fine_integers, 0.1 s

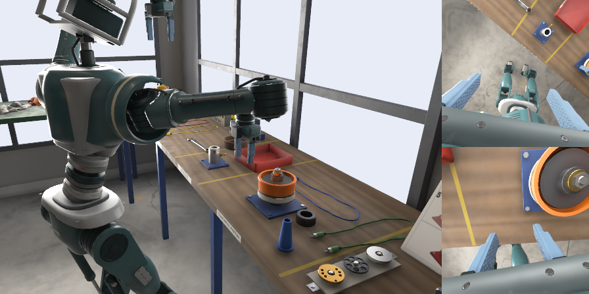R 392 -292 151, 0 0 -100, -27 -96 0, 58. L 397 125 530, 0 0 -100, 0 -100 0, 110. Base. Camera -443 -896 568, 71 61 -35, 65 -76 0
39173,-29191,15130,-31119,4245,-38,5809,39748,12454,53028,31396,15,-6,11000,0,0,0

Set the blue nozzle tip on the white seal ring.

36551,-34048,15423,-30911,5474,27,5809,39737,12437,53030,31405,16,7,11000,3,-23,1
